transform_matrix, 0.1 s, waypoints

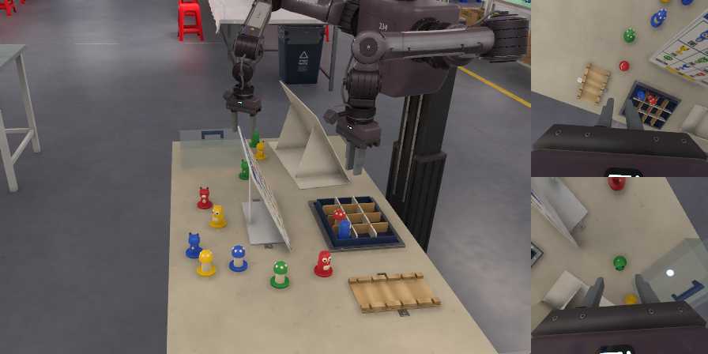R 482 -214 188, 0 0 -100, 62 -78 0, 56. L 436 382 312, 0 -1 -100, 5 -100 1, 20. Base. Camera 1084 1286 840, -37 -81 -46, -91 41 3
right matrix: 0.784 0.621 -0.001 0.482 0.621 -0.784 -0.001 -0.214 -0.001 0.000 -1.000 0.188; gripper: 0.056
left matrix: 0.999 0.050 -0.003 0.436 0.050 -0.999 -0.005 0.382 -0.004 0.005 -1.000 0.312; gripper: 0.020
base: 0.000 0.000 0.000

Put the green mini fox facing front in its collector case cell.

right matrix: 0.718 0.696 0.000 0.476 0.696 -0.718 -0.001 -0.220 -0.001 0.001 -1.000 0.161
left matrix: 0.999 0.051 0.004 0.437 0.051 -0.999 0.002 0.382 0.004 -0.002 -1.000 0.312
